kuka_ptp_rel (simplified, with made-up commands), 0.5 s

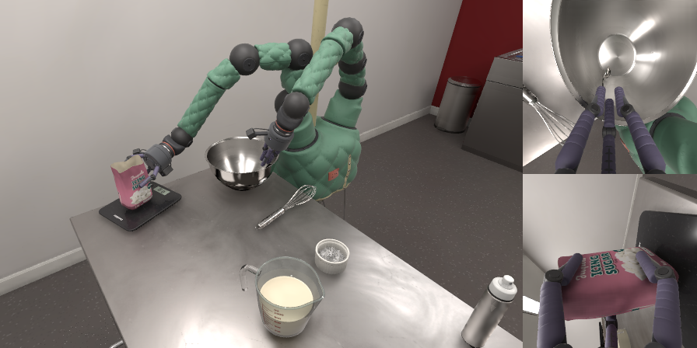R joints 109 -22 82 66 -48 -56 -89, -20 -799 108, 33 -92 -22, -53 1 -85, 85. L joints -68 61 -3 83 20 61 153, 154 -398 125, -41 -13 -91, -91 -4 41, 17. Torso joints 209. Camera 923 -1013 704, -66 52 -54, 61 79 1

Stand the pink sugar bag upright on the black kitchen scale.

R: PTP_REL {A1 -0.01, A2 0.06, A3 -0.02, A4 -0.04, A5 0.00, A6 0.02, A7 0.01}
R: GRIP(80.3)
L: PTP_REL {A1 3.67, A2 -0.67, A3 -3.95, A4 -7.84, A5 -3.05, A6 12.67, A7 1.56}
L: GRIP(43.9)
